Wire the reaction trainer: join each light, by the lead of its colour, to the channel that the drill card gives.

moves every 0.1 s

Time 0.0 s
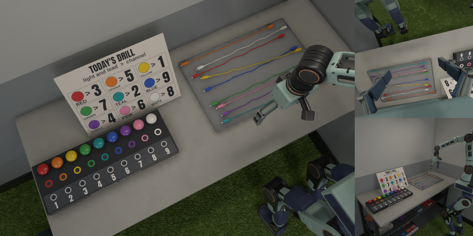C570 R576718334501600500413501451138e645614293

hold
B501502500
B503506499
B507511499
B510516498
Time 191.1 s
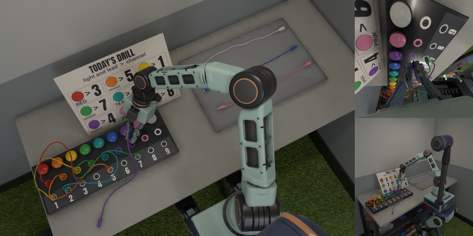C570 R455771328473587458584500446011e545665330

R500506500
R500513500
R499516500
R499515500
R500514500
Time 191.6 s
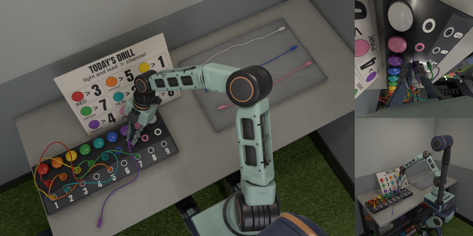C570 R455777328473586457584499446011e543668332

R501513500
R499514500
R499514501
R499511501
hold
hold
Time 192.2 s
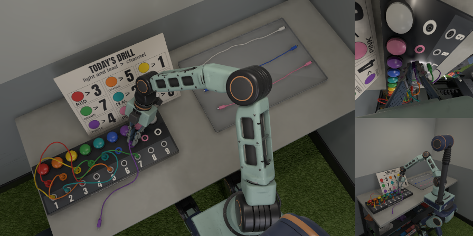C570 R455779328472586456584500446011e543670334

R499506500
R499501500
R499500500
hold
hold
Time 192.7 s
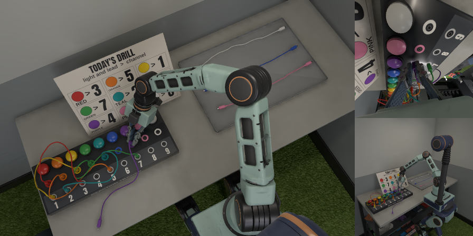C570 R455779328473586457584500446011e543669333

R500500501500500500515
hold
R500500500
hold
R500498500
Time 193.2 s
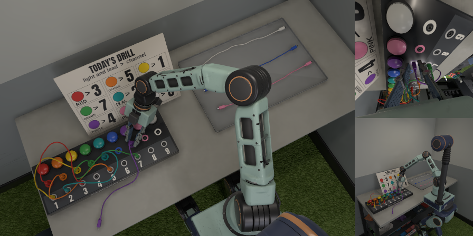C570 R455779328473586457584500446026e543669333

R501494502
R503488505
R505480507
R506471509500500500503
R507464509
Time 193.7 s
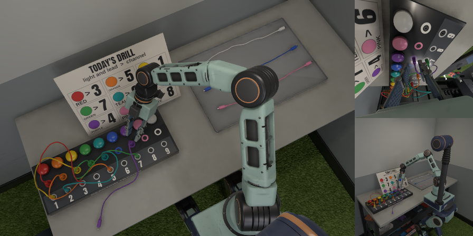C570 R457768332473586458584500446029e546665330

R507458508
R506454506
R504450502500499500500
R501450496
R498452488
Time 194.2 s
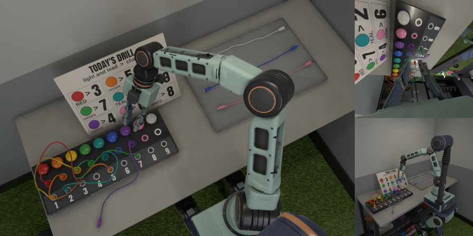C570 R459742333473587458584501446029e550655321

R495453481499499500500
R492458474499498500500
R489464469499498500500
R486474465499497500500
R484487461498497500500
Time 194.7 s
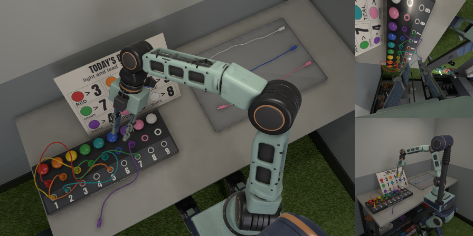C570 R454722316474586457586500449029e550646308

R481500458498497501500e493497495
R479508455498496501500
R478512453498496501500
R478513454498497501500
R478513453497497502500
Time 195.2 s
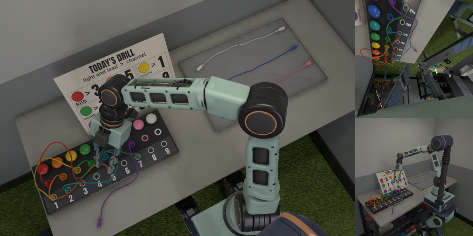C570 R443728291477585452589499455029e543645306

R478513453498497502500
R478514454498497501500
R479515455498497501500
R482521462498497502500
R487529471498498502500
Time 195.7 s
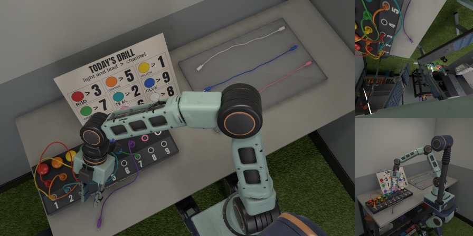C570 R433737267478582448592500461029e532648307

R492538483498499501500
R496546493498500501500
R499550498
R500552500499500501500
R500549500499500501500
